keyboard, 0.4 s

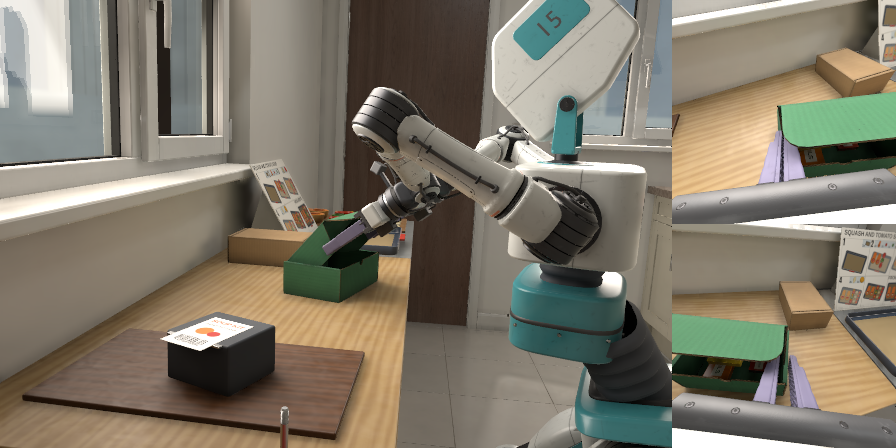R 101 255 1441, -70 62 36, 47 3 88, 16. L -3 262 1266, -71 61 35, 43 -2 90, 2. Base. Camera 1163, 1 16 99, 100 -3 0

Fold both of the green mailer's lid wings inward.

R> d27 r34 w40 i2 q12 l6 z40 L> x2
